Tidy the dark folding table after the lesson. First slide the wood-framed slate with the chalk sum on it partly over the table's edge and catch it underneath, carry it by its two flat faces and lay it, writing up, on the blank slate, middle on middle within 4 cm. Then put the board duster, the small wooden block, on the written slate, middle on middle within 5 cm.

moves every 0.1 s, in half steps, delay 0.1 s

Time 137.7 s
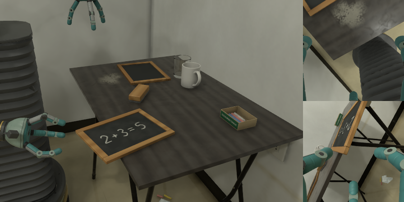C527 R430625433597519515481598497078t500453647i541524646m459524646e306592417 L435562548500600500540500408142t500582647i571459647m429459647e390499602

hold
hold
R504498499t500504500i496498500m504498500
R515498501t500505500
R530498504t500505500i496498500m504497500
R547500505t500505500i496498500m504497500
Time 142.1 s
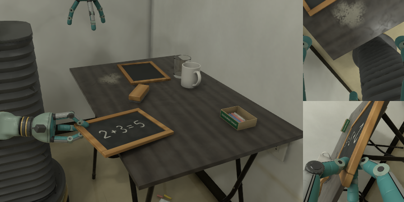C527 R449615435599508515492600499000t500486645i505501645m495501645e322604416 L435562548500600500540500408142t500582647i571459647m429459647e390499602

R513394538506494468500i471485474
R520408559505488472500
R527430583504482480500
R532452599502476488500
R533468610500472494500
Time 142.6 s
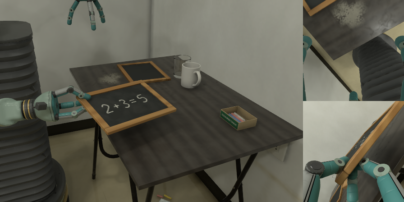C527 R453597446597490521509600502001t500485645i504502645m495501645e329608417 L435562548500600500540500408142t500582647i571459647m429459647e390499602

R534478614500470500500
R533484616499468502500
R533486616499468502500
R533488616497468501500
R531490616497468501500
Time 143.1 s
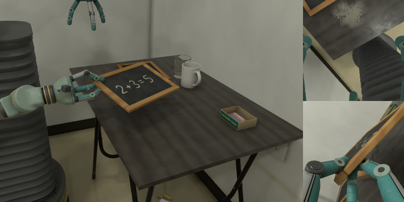C527 R460593470591492541507600504001t500485645i503503645m494501645e349612411 L435562548500600500540500408142t500582647i571459647m429459647e390499602

R531492616497468501500
R531492616497466501500
R531492616497466501500
R531492618497466501500e633494510
R531492618497466501500e632490522
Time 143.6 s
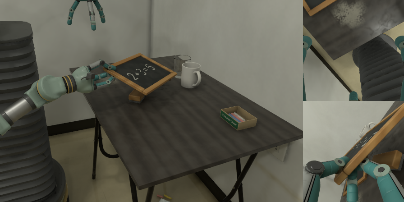C527 R467593494579496561503600503001t500485645i503503645m494501645e375613410 L435562548500600500540500408142t500582647i571459647m429459647e390499602

R533494618497468501500
R533494618497468501500
R531496618498468499500
R531498618498468499500
R531500618500468500500
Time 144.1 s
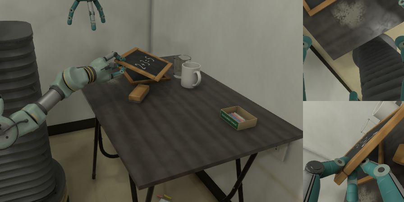C527 R473593518564499577500600500001t500485645i503503645m494501645e401608416 L435562548500600500540500408142t500582647i571459647m429459647e390499602

R529504615500470500500
R527508608501474498500
R522510587501478498500
R515508564
R507502536503492499500
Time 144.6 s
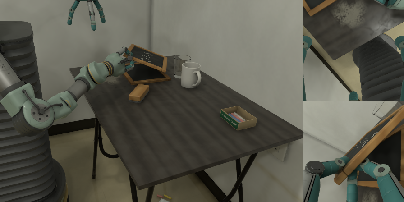C527 R479596540548501588500600499001t500485645i503503645m494501645e420601426 L435562548500600500540500408142t500582647i571459647m429459647e390499602

R501498517
hold
hold
hold
R497494501505500497500
R497494503505498497500
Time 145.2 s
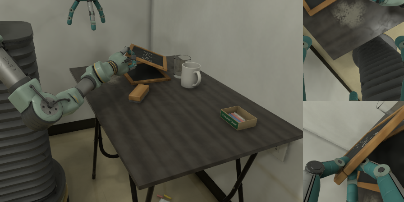C527 R480596543546502589499600499001t500485645i503503645m494501645e421600428 L435562548500600500540500408142t500582647i571459647m429459647e390499602

R497496509503496497500
R496496518501494498500
R498500527496488501500
R496506530491484503500
R496516518488484504500
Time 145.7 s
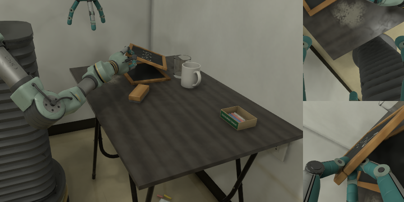C527 R479597546542503591499600497001t500485645i503503645m494500645e426596429 L435562548500600500540500408142t500582647i571459647m429459647e390499602

R493526502486488504500
R491532489485494506500
R489536482484498505500
R489538482484500505500
R491542482483500507500e511484491
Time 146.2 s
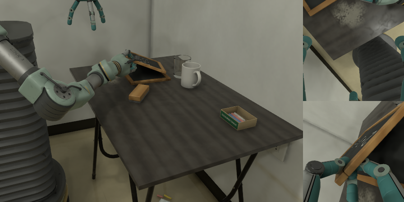C527 R478604547536515592495599486000t500486645i504502645m494500645e432590426 L435562548500600500540500408142t500582647i571459647m429459647e390499602

R494544487483500507500e513484498
R495542490481500506500e514484502
R496534494484500505500e513484504
R497526497485500506500t500521488e513488506
R499514497
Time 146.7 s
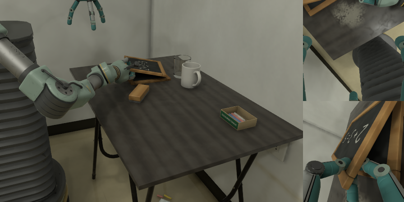C527 R477613544535527590490596475000t500487644i504503645m495501645e434587426 L435562548500600500540500408142t500582647i571459647m429459647e390499602

R498506499493500502500
R498500499
hold
Rt500520488i471482473
hold
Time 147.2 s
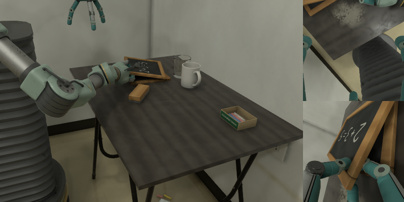C527 R477614544535530589489595472000t500488644i504503645m495502645e434587426 L435562548500600500540500408142t500582647i571459647m429459647e390499602

R498496499495500503500t500511495i484490489m516492489
R498496499485500506500t500501500i499500500m501500500
R496494499476500509500t500498500i501500500m499500500
R495494496467500512500t500497500i502500499m498500499
R492494491462500513500t500496500i502500499m498500499
R492496485461500515500t500491501i511504499m490505499
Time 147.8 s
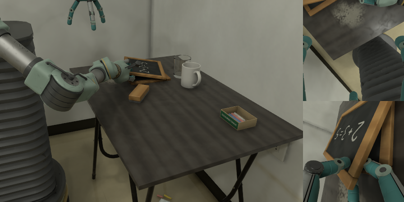C527 R477615544533543584484590460007t500484644i507507647m492504646e441578427 L435562548500600500540500408142t500582647i571459647m429459647e390499602

R488496479464500513500t500479502i522510499m479512500
R488496473469500511500t500482501i526511498m475514499
R485496468474500508500t500491501i522509498m482510500
R485494463481500506500t500501501i515505498m495503501
R483492463485500506500i508502499m502499501
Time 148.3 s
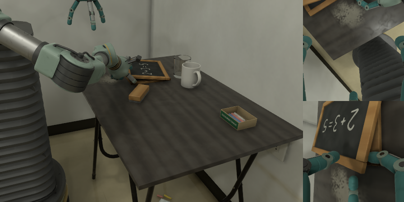C527 R475615538529563572477578441058t500465646i534519645m468518645e447567427 L435562548500600500540500408142t500582647i571459647m429459647e390499602

R483490463490500505500t500502500i496498501m504498501
R483484467492500504500i491496502
R486476472493500502500i491496502
R489472482495500503500i494498501
R493478489
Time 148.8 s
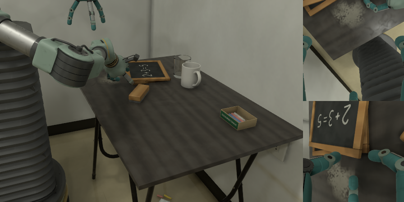C527 R472613531527569568475573436050t500468647i530517646m472516647e448562422 L435562548500600500540500408142t500582647i571459647m429459647e390499602

hold
hold
hold
R498490499499504502500t500495500i504502500m496502500
R498482499498510506500t500487500i511506500m489506500
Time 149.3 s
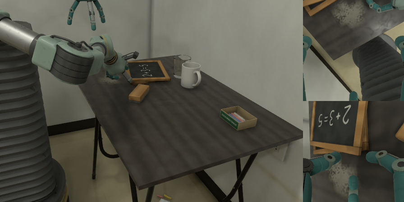C527 R472611530526570567474572435051t500467647i529517646m471517647e448560422 L435562548500600500540500408142t500582647i571459647m429459647e390499602

R499470496496520513500t500480500i518510500m483510500
R498460493493528521500t500483500i516509500m485509500e511480516
R502456488492536525500
R503454484491540528500
R506458481491540528500
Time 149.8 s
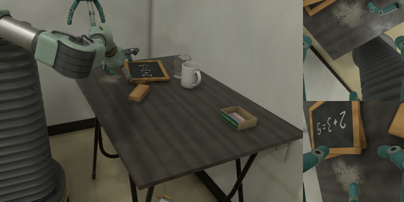C527 R472604528528576559453564440092t500446647i547527647m454527647e450556424 L435562548500600500540500408142t500582647i571459647m429459647e390499602

R509462478491540528500
R513468475491540528500
R514474471491542528500
R516478470491542528500
R517482468492540529500
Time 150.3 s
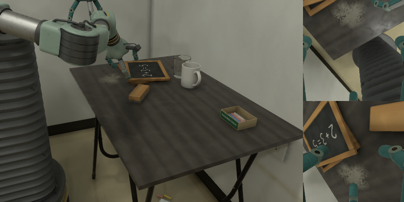C527 R475599523527585545425548454093t500445647i548528646m453527647e453548426 L435562548500600500540500408142t500582647i571459647m429459647e390499602

R520486466492540529500
R520492466492540531500
R520496466490540530500
R520500466490540530500
R519502468491540528500
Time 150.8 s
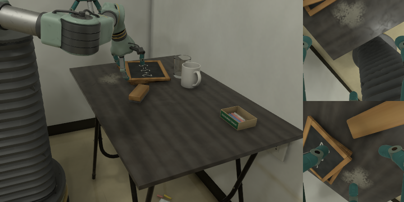C527 R480598515519592534407528476093t500445647i548528646m453527647e454542427 L435562548500600500540500408142t500582647i571459647m429459647e390499602

R519506468491542528500
R518510470491542528500
R518514472491540528500
R516516476491540528500
R516520478491540528500
